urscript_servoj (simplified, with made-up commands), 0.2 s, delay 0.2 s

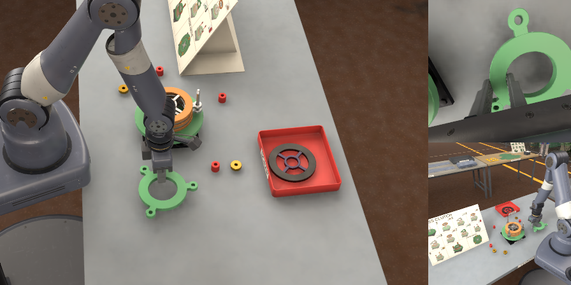R joints 27 41 120 1 19 -10, 326 -132 841, 1 0 -100, -29 -96 0, 25. Torso joints 541. Base. Camera -95 -1137 2277, 31 56 -77, 90 -44 5
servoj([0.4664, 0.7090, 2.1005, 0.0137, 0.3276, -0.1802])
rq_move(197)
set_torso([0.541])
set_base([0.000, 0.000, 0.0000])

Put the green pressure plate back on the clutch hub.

servoj([0.4614, 0.6576, 2.1041, -0.0147, 0.3734, -0.1488])
rq_move(254)
